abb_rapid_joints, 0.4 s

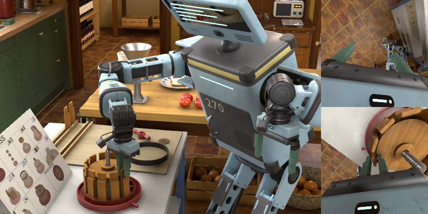R joints 109 23 -96 93 -94 83 57, 499 -73 124, 0 1 -100, 24 -97 -1, 20. L joints 134 90 -85 130 -72 110 -137, 306 411 310, -1 0 -100, 0 -100 0, 110. Torso joints 439. Base. Camera 1270 1205 944, -55 -75 -37, -81 59 0
T_ROB_R: MoveAbsJ [109.4,22.7,-95.7,93.4,-93.6,82.8,57.3], vmax, fine, tool0;
T_ROB_R: g_MoveTo 19.8;
T_ROB_L: MoveAbsJ [134.0,90.4,-84.9,130.3,-72.2,110.0,-136.9], vmax, fine, tool0;
T_ROB_L: g_MoveTo 110.0;
Set_torso [438.6];
Set_base [0.0,0.0,0.0];

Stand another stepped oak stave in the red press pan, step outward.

T_ROB_R: MoveAbsJ [113.0,27.0,-93.2,100.5,-90.4,86.5,58.7], vmax, fine, tool0;
T_ROB_R: g_MoveTo 29.8;
T_ROB_L: MoveAbsJ [134.1,90.3,-84.9,130.4,-72.1,110.0,-136.7], vmax, fine, tool0;
Set_base [0.1,0.1,0.0];
